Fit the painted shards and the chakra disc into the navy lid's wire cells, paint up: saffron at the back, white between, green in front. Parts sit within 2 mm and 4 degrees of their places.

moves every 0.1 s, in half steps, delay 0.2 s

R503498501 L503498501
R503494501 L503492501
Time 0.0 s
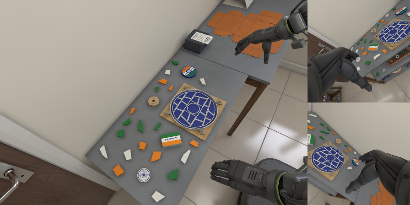C556 R577612367500600500417500556080t513490603i518589604m503590605r489590602l476588586e668565381 L542624271500600500583500444080t513510603i518411604m503410605r489410602l476412586e585571186

R503480501e497482499 L503478501e499480503
R502462499e497464499 L502460499e499462503
R503448498e497450499 L503448498e498448501
R503448498e498448501 L503448498e498446501
R504460500e498458501 L504460500e497456502
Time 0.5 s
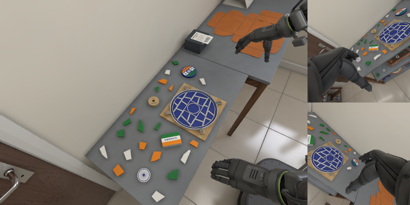C556 R577609367500600500417500556080t513490603i518589604m503590605r489590602l476588586e668562381 L542622271500600500583500444080t513510603i518411604m503410605r489410602l476412586e585568186

hold
hold
hold
hold
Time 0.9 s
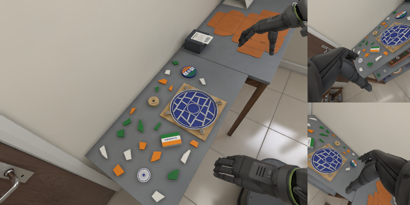C556 R577602367500600500417500556080t513490603i518589604m503590605r489590602l476588586e668555381 L542615271500600500583500444080t513510603i518411604m503410605r489410602l476412586e585561186

hold
B502501500
B508504499
B517509499
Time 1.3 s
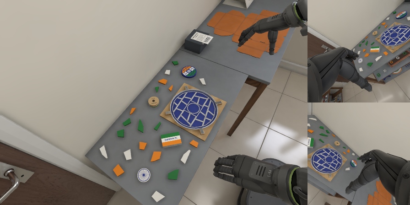C556 R577602367500600500417500556080t513490603i518589604m503590605r489590602l476588586e668555381 L542615271500600500583500444080t513510603i518411604m503410605r489410602l476412586e585561186

B528514498
R493502500 B538519497
B547523496
B553526496
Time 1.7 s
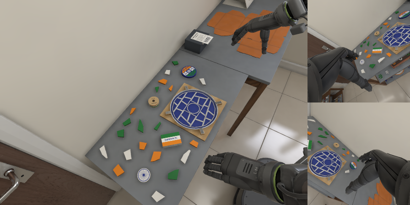C556 R567602369500600500418500557080t513490603i518589604m503590605r489590602l476588586e657555382 L531614274500600500582500443080t513510603i518411604m503410605r489410602l476412586e573560189

B556528496
L502498499 B557529496
B556528496
B554527496
